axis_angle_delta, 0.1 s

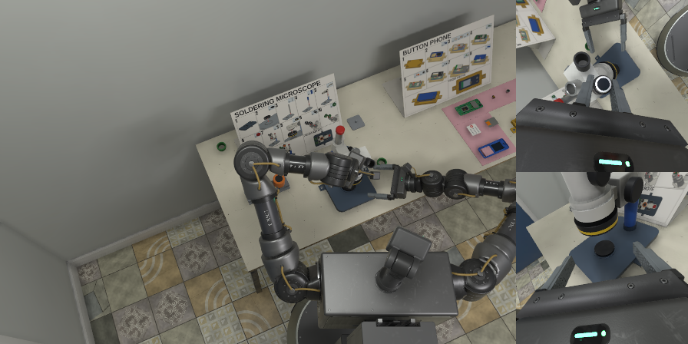R 489 -56 94, 24 89 -38, 97 -25 2, 106. L 443 34 276, 34 -34 -88, -76 46 -47, 29. Base. Camera -236 277 1704, 43 6 -90, 1 -100 -6

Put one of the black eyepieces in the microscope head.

right position: 0.0 0.0 0.0
left position: 0.0 0.0 0.0; gripper: 4.2
base: 0.0 0.0 0.0
